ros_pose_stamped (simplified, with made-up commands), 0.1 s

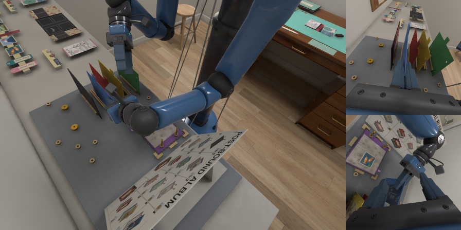R 444 -22 279, 41 65 -64, 48 44 76, 75. L 525 -14 180, 1 -88 -47, -100 -1 0, 6. Base. Camera 651 390 670, -43 -37 -82, -74 67 8
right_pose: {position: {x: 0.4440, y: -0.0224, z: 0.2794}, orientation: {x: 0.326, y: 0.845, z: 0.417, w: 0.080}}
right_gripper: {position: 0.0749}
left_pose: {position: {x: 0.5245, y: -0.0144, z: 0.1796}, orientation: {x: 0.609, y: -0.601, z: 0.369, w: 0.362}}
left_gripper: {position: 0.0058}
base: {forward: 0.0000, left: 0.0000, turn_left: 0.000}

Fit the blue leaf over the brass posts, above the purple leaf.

right_pose: {position: {x: 0.4436, y: -0.0106, z: 0.2713}, orientation: {x: 0.327, y: 0.849, z: 0.408, w: 0.079}}
left_pose: {position: {x: 0.5229, y: 0.0341, z: 0.1882}, orientation: {x: 0.610, y: -0.599, z: 0.368, w: 0.366}}
left_gripper: {position: 0.0000}
base: {forward: -0.0002, left: -0.0001, turn_left: 0.000}
